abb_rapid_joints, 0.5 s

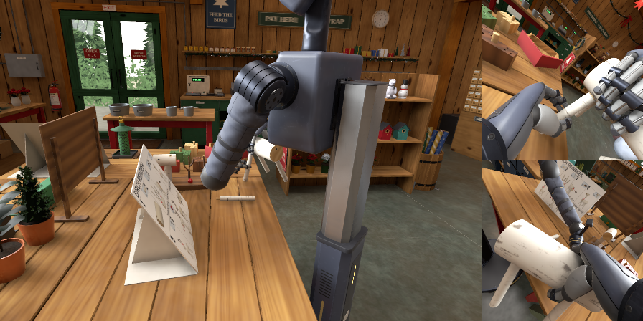R joints 21 53 -28 114 87 -80 -40, 391 -213 172, -16 0 -99, 19 98 -3, 68, tips 19 6 125, 20 95 126, 4 83 126, -13 86 122, -28 104 102. L joints 28 2 -54 60 110 -38 -11, 448 -195 85, -50 -83 -24, -87 50 7, 17, tips 16 -29 124, 24 -61 125, 6 -62 125, -10 -43 56, -22 -42 51. Torso joints 862. Base. Camera -374 806 562, 62 -72 -33, -75 -66 2
T_ROB_R: MoveAbsJ [20.6,53.3,-27.6,113.8,87.2,-79.9,-39.7], vmax, fine, tool0;
T_ROB_R: g_MoveTo 67.8;
T_ROB_R: Set_thumb [18.8,6.3,125.4];
T_ROB_R: Set_index [19.7,95.4,125.7];
T_ROB_R: Set_middle [3.6,82.9,125.7];
T_ROB_R: Set_ring [-12.6,86.3,121.9];
T_ROB_R: Set_little [-27.6,104.2,102.1];
T_ROB_L: MoveAbsJ [27.8,2.5,-53.9,59.6,109.9,-37.6,-10.6], vmax, fine, tool0;
T_ROB_L: g_MoveTo 17.4;
T_ROB_L: Set_thumb [16.3,-29.1,124.1];
T_ROB_L: Set_index [23.7,-61.4,125.2];
T_ROB_L: Set_middle [6.0,-61.6,125.1];
T_ROB_L: Set_ring [-10.3,-43.0,56.1];
T_ROB_L: Set_little [-21.9,-41.6,50.8];
Set_torso [862.1];
Set_base [0.0,0.0,0.0];

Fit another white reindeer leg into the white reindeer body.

T_ROB_R: MoveAbsJ [20.8,53.5,-27.4,114.1,87.5,-80.2,-39.3], vmax, fine, tool0;
T_ROB_R: g_MoveTo 52.8;
T_ROB_R: Set_thumb [21.0,43.4,122.4];
T_ROB_R: Set_index [19.8,74.0,127.4];
T_ROB_R: Set_middle [4.3,70.2,122.6];
T_ROB_R: Set_ring [-12.6,86.6,121.9];
T_ROB_R: Set_little [-27.7,102.2,103.3];
T_ROB_L: MoveAbsJ [27.7,2.5,-53.8,59.5,109.9,-37.6,-10.8], vmax, fine, tool0;
T_ROB_L: g_MoveTo 24.1;
T_ROB_L: Set_thumb [16.4,-25.5,124.2];
T_ROB_L: Set_index [23.8,-64.2,125.2];
T_ROB_L: Set_middle [6.0,-64.2,125.2];
T_ROB_L: Set_ring [-10.6,-42.5,55.9];
T_ROB_L: Set_little [-21.4,-41.2,51.1];
Set_base [-0.1,0.0,0.0];
